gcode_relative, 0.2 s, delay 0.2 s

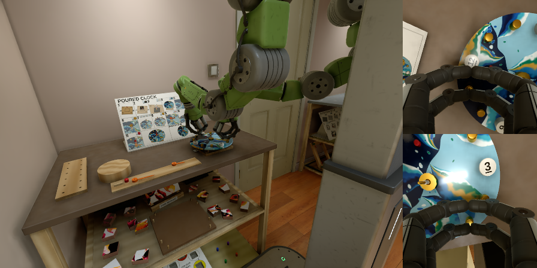R 404 39 897, 15 -4 -99, -24 -97 0, 0, tips 18 -8 130, 18 5 130, -18 7 130, -18 -6 130. L 544 107 899, 8 -28 -96, -96 -28 0, 0, tips 18 8 130, 18 -5 130, -18 -6 130, -18 6 130. Base. Camera -230 537 1211, 81 -47 -34, -51 -86 -5

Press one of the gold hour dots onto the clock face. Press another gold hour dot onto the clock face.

T1 G91 G1 X-0.6 Y-0.5 Z-3.3
T2 G91 G1 X-2.2 Y-2.2 Z-14.6
